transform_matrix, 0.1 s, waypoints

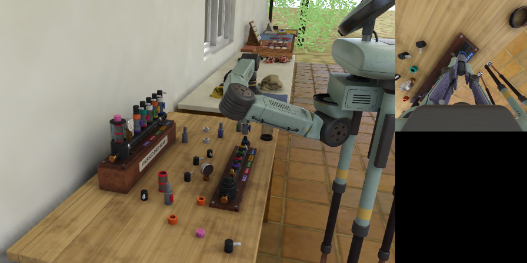R 506 -242 967, 0 0 -100, -87 -50 0, 13. Base. Camera 559 1189 1459, 10 -93 -36, -99 -12 2
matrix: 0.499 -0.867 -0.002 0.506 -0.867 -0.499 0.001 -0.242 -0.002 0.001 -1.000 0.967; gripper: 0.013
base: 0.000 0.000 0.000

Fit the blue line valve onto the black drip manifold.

matrix: 0.509 -0.860 -0.003 0.506 -0.860 -0.509 -0.002 -0.243 0.000 0.003 -1.000 0.965; gripper: 0.006
